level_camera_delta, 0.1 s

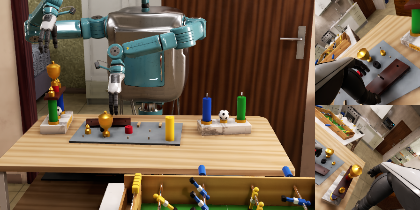R -451 300 1930, 0 100 0, -18 0 -98, 96, tips 15 -12 123, 21 106 124, 4 106 125. L -181 529 1823, -1 98 18, -5 -18 98, 69, tips 15 -5 124, 24 -89 125, 6 -89 126. Base. Camera 617, 0 27 96, 100 1 0

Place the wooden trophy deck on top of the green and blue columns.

R500500500 L500510500500500501501t500499500i500501500m500500500
